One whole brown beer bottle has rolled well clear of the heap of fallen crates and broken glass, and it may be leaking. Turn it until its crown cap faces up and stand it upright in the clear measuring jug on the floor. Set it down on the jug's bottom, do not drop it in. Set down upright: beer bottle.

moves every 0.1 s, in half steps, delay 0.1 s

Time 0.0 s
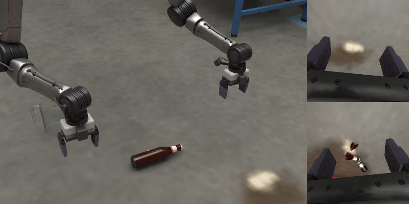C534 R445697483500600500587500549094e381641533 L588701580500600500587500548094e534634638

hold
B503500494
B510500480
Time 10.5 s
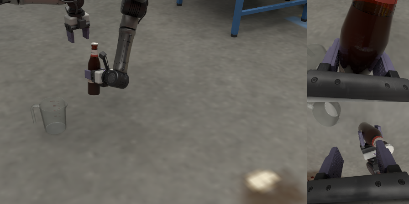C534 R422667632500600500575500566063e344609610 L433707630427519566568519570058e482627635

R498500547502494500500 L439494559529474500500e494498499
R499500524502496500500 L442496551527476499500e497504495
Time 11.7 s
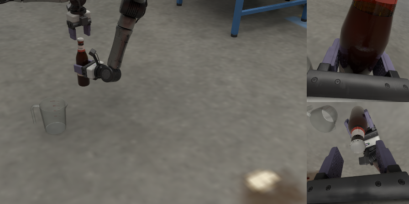C534 R422669641500600500572500569063e346608614 L418706644415505552552500586058e481627635

R502558500500500500482
R500548500
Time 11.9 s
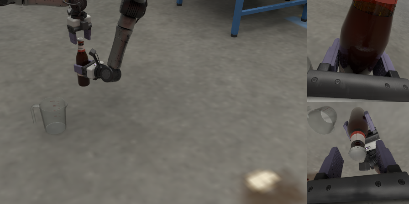C534 R422675641500600500572500569063e348610613 L418706643415505552552500586058e481627635

R500530500
R500514500
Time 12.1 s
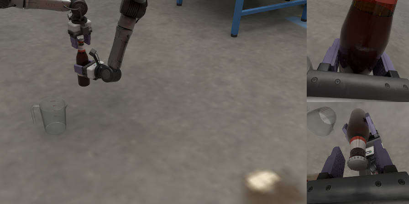C534 R422680641500600500572500569052e349612612 L418706643415505552552500586058e481627635

hold
hold
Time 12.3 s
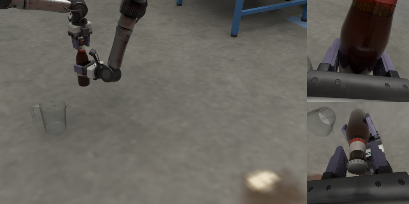C534 R422681641500600500572500569045e349613612 L418706643415505552552500586058e481627635

R500498502500500500460
R500500502500500500460
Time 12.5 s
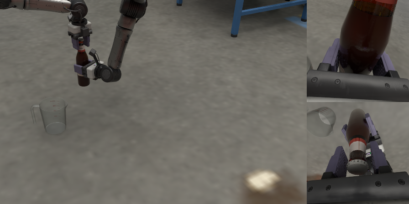C534 R422681641500600500572500569041e349613612 L418706643415505552552500586058e481627635

R500500500500500500463
hold
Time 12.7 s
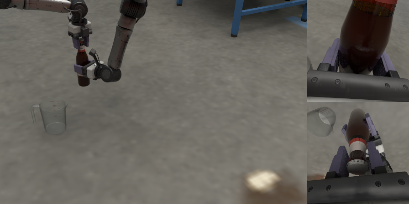C534 R422681641500600500572500569036e349613612 L418706643415505552552500586058e481627635

hold
hold
L500500500500500500510
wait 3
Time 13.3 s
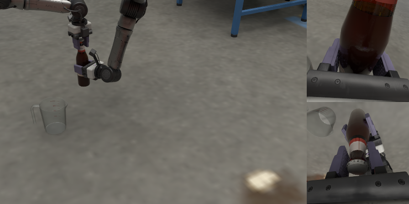C534 R422681641500600500572500569036e349613612 L418706643415505552552500586058e481627635

hold
R500496502
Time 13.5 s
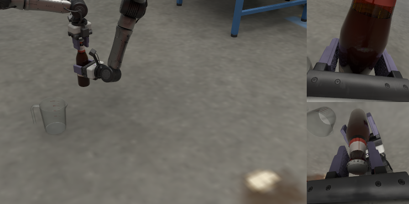C534 R422682640500600500572500569036e349613612 L418706643415505552552500586068e481627635

L511502494500500500527
L532500482
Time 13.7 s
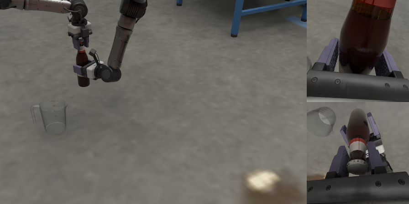C534 R422681640500600500572500569036e349613612 L418706643415505552552500586072e481627635

R496496497 L558498467
R488496487 L577492455
